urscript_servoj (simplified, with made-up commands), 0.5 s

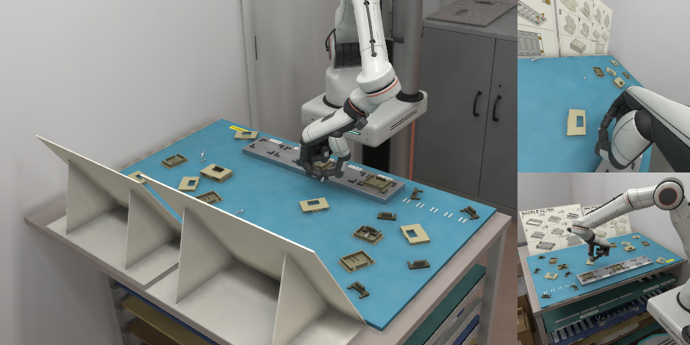R joints -42 28 93 -62 89 99, 563 269 60, 2 2 -100, 36 -93 -1, 0, tips 25 54 155, 26 76 157, 9 63 91, -15 60 82, -31 59 74. Torso joints 427. Base. Camera 1700 1137 904, -63 -60 -50, -66 75 -7
servoj([-0.7249, 0.4957, 1.6225, -1.0820, 1.5618, 1.7337])
rq_move(255)
set_thumb([0.025, 0.054, 0.155])
set_index([0.026, 0.076, 0.157])
set_middle([0.009, 0.063, 0.091])
set_ring([-0.015, 0.060, 0.082])
set_little([-0.031, 0.059, 0.074])
set_torso([0.427])
set_base([0.000, 0.000, 0.0000])

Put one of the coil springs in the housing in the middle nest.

servoj([-0.6927, 0.3206, 1.9094, -0.9973, 1.6372, 1.9583])
set_thumb([0.025, 0.058, 0.153])
set_index([0.027, 0.073, 0.155])
set_ring([-0.014, 0.059, 0.082])
set_little([-0.030, 0.059, 0.074])
